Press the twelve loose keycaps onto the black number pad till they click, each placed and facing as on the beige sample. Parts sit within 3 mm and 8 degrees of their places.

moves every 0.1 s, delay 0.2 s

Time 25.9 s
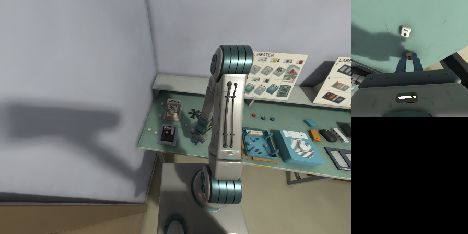C553 R533689339485598486569500428017e541544335

R493466507500494499500
R479469509500489499500
R466478511500484500500
R455488513500481500500
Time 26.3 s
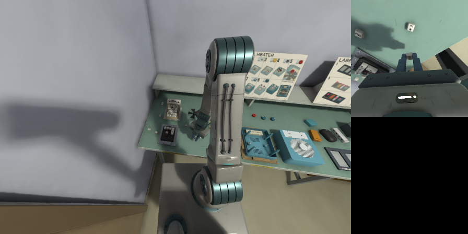C553 R531677342487598486573500432017e533536326

R449496513500478500500
R446500512500477500500
R447501512500478500500
R452503511500480500500
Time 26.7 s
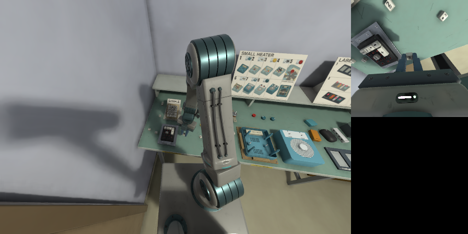C553 R511673347492598482590500456017e520534320

R459506509500483501500e473512503
R471507505500488501500e480511504
R484506503500493500500
R494503501
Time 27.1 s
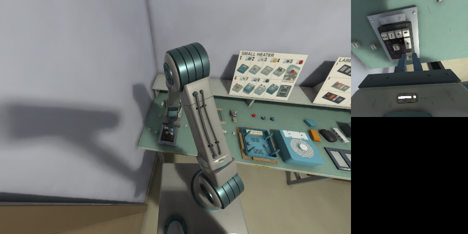C553 R492674350497598480599500483017e507539321

R498501500
hold
R500500500
hold
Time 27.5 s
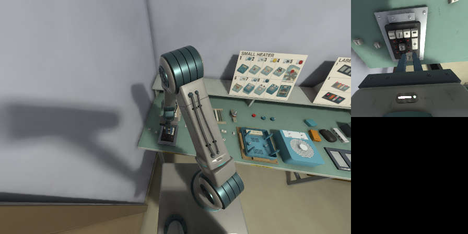C553 R489676351498598480599500487017e504541322

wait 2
R500502498
R499504496
R499507496
R499509497
R499510499
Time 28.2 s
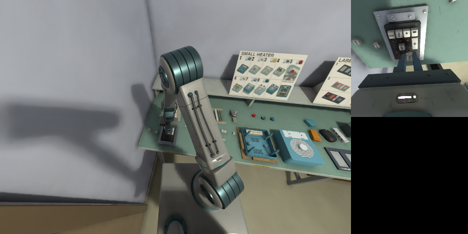C553 R488677350498598480599500487017e504542322

R500510500
R500508500
R500506500
R500503500
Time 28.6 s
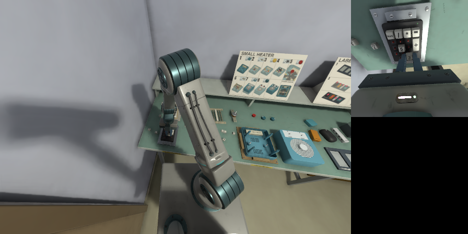C553 R488681349498598480599499487017e502544324

R500501500500500500510
R500500500500500500506
hold
hold
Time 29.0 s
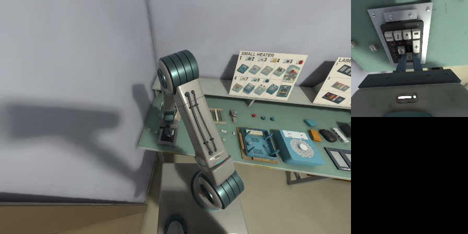C553 R488682349498598480599500487025e502545325

hold
hold
R500496500506500500500
R501492501512500499500
R501493501514499498500
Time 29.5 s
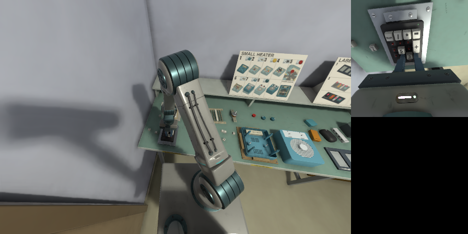C553 R488682349498598481599500487023e502545325

R500497502512500498500
R500499502507500499500
hold
hold
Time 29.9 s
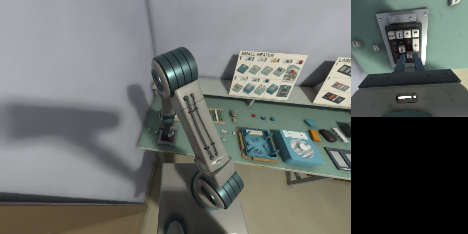C553 R488680350500600499599500487023e500541318

R500500500500500500477
hold
hold
hold
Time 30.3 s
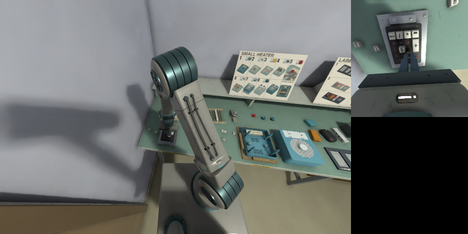C553 R488680350500600500599500487000e500540317

R500501500
R500503500
R500505500
R500507500
R500508500
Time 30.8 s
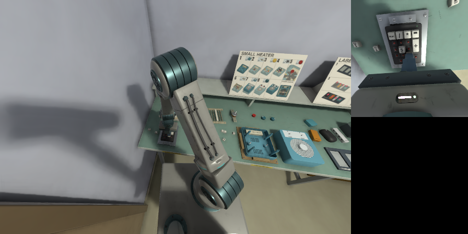C553 R488681350500600500599500487000e499541318

R500509500
hold
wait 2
R500499500
R498489502500500499513
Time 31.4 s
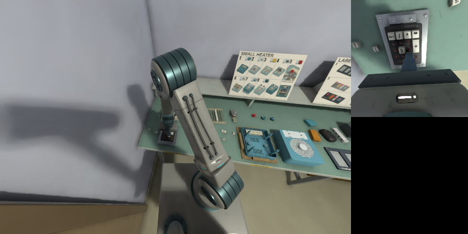C553 R488681350499600500599501487000e499541319

R493474510501500499500
R487465519503500500526
R477472532504500500500
R470484543505500499525
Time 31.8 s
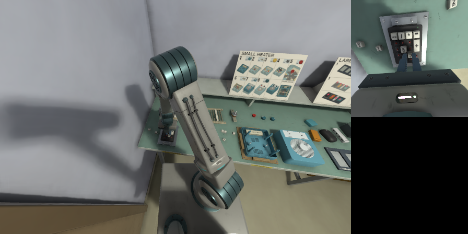C553 R487676352500600501599500487013e499538314

R466494551506500498500
R468498554507500499516
R472500557507500499500
R477500559507500499507
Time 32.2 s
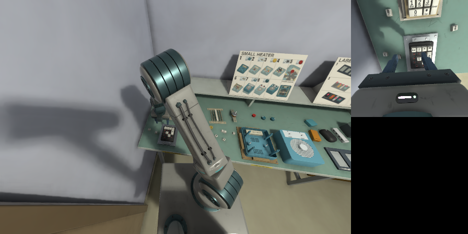C553 R475668369501600508599500487064e493541312

R483500561507500499500
R489500563508500500500
R494501564508500500500
R497502562507500500500
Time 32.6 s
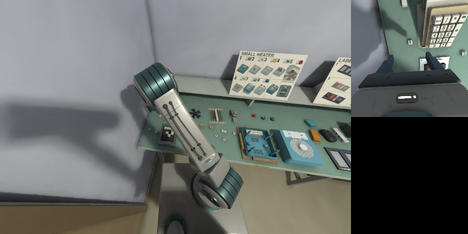C553 R464668393503598517599499487087e486553321

R500508556506500500500
R501513547505500500500
R501515531
R501512517502500500500
